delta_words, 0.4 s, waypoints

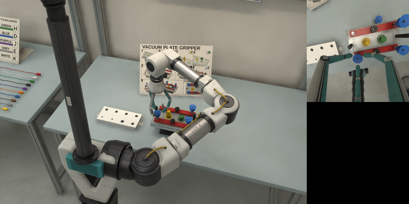R -4 1086 1096, 0 100 0, 51 0 -86, 42, tips 0 -27 199, 24 14 200, -24 14 199. Base. Camera 1246, -2 68 73, 100 2 0

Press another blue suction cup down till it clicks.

R down 13 close 9t500504500i495497500m504498500 B500500500
